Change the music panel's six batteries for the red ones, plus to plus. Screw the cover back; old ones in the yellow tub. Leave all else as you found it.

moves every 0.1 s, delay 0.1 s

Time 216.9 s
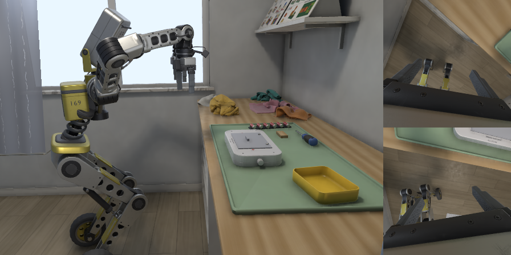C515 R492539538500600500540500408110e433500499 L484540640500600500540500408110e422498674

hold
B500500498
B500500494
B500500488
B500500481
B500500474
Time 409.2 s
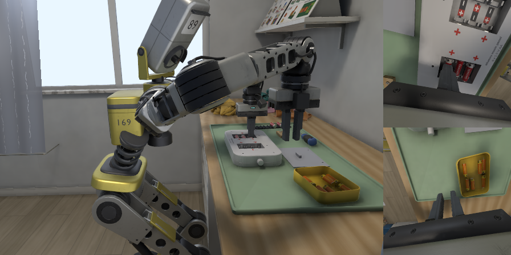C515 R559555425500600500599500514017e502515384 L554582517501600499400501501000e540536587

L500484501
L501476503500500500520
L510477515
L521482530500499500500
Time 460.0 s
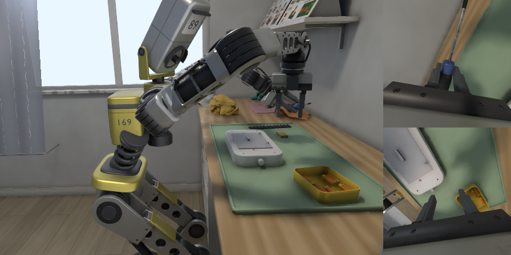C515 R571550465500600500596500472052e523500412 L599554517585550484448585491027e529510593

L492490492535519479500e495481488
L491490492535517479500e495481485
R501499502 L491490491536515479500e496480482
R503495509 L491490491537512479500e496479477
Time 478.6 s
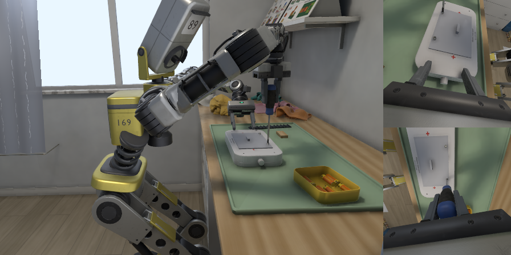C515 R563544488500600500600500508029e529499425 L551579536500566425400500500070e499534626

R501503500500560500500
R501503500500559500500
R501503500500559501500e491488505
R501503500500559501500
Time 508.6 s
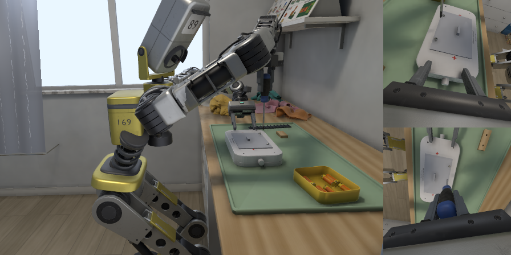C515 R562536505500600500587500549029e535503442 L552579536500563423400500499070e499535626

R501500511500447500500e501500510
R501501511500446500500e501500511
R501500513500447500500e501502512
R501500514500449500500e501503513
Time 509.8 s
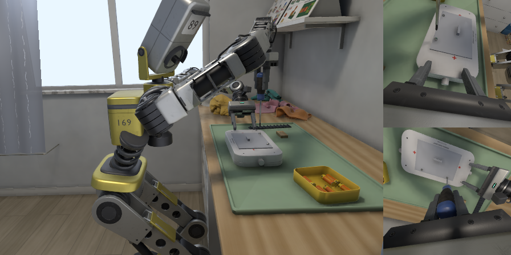C515 R562536517500600500450500586029e535503454 L552579536500563423400500499070e499535626

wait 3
R501501501
R502501501
hold
hold
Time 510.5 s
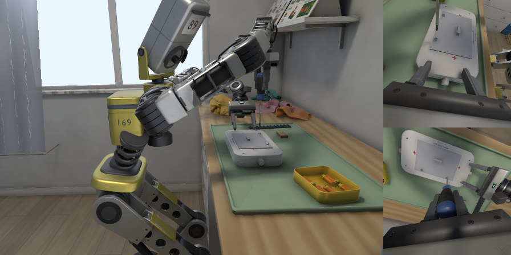C515 R562536517500600500450500586029e536504454 L552579536500563423400500499070e499535626

hold
R500506500500522500500
R501511500500545500500e498496495
R501511500500553500500e497494496
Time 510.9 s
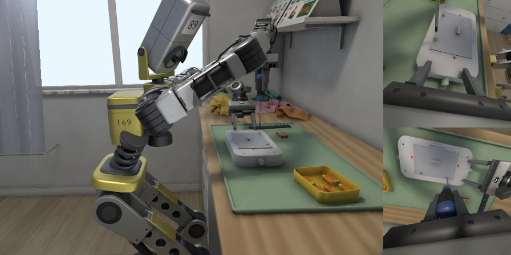C515 R562538517500600500470500595029e536504454 L552579536500563423400500499070e499535626

R501509500500553500500e497494497
R501507500499554500500e496494499
R501506500499550500500e496494500
R500506501500531500500e498497499
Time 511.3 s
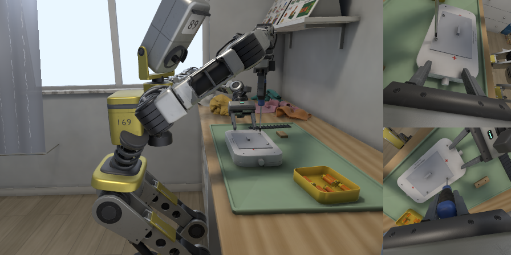C515 R563542517500600500548500588029e534501452 L552579536500563423400500499070e499535626

R501506501500515500500e499500498
R501504500500526500500e498497500
R501503500500545500500e495493501
R501503500500554500500
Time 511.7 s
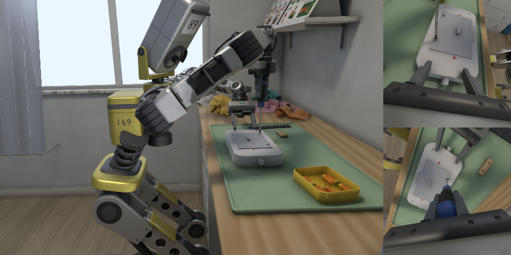C515 R563543517500600500580500560029e533500452 L552579536500563423400500499070e499535626

R501502501499556500500e493490504
R502502501499557501500
R502502500499557501500e491490505
R501502500500557500500
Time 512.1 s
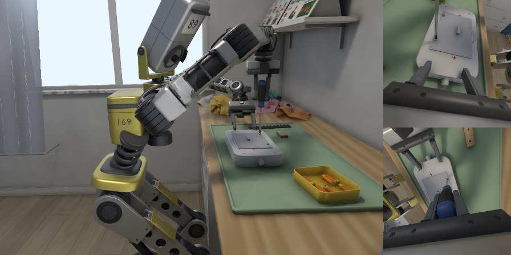C515 R563543517500600500598500480029e531496453 L552579536500563423400500499070e499534626

R500502500499557500500e489489505
R501502500499557500500
R501502500500557500500
R501502500500557500500e500500500
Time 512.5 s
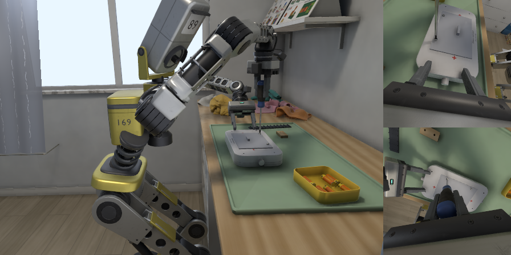C515 R563543517500600500549500413029e526491455 L552579536500563423400500499070e499535626

R501502500500557500500
R501502500500557501500e501501499
R501502500500557500500e502502499
R500502500500557500500
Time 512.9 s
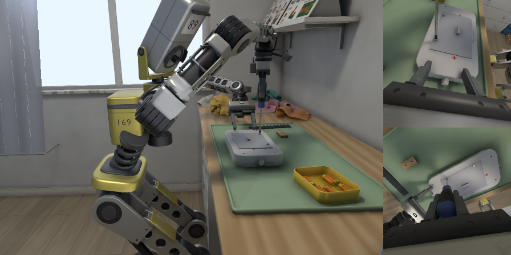C515 R563543517500600500467500406029e526491455 L552579536500563423400500499070e499535626

R500502500500557500500e501500499
R501502500500557500500e503503498
R501502500500553501500
R501502500500534500500
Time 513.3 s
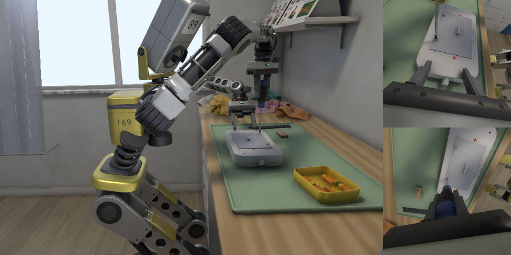C515 R563543517500600500407500463029e526491455 L552579536500563423400500499070e499535626

hold
hold
hold
R501499501
R501496501500496500500
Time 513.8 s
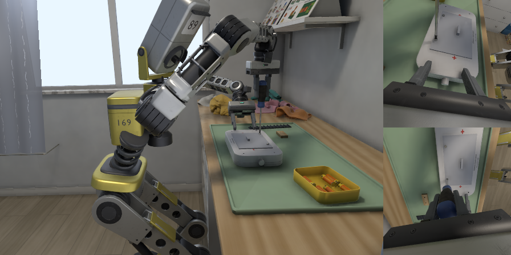C515 R563543517500600500402500482029e525490455 L552579536500563423400500499070e499535626

R501496500500475500500
R501498500500454500500
R501500500500444501500e511510495
R501500501500443501500
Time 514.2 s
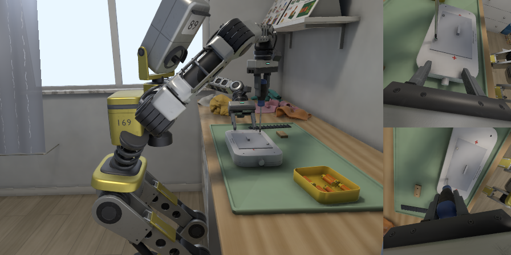C515 R563542517500600500427500432029e528493454 L552579536500563423400500499070e499535626

R501500501500442500500
R501501500500442500500e507510497
R501501500500442500500
R501500501500442500500
